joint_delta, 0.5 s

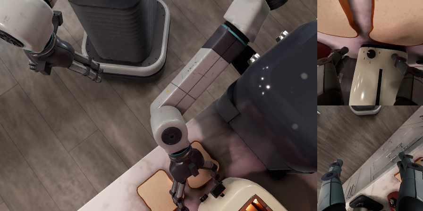R joints 141 10 -94 83 125 -97 -17, 563 41 223, 0 0 -100, 0 100 0, 126, tips 0 -75 146, 12 74 147, -12 74 147. L joints -46 139 43 94 58 -62 21, 808 393 52, 60 44 -67, -67 73 -13, 100, tips 0 59 145, 12 -58 147, -12 -58 147. Torso joints 157. Camera 771 285 871, -22 -3 -97, -11 99 -1

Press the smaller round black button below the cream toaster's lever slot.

R500500500501500500500500 L515492498533492485512512t500508500i500492499m500492499
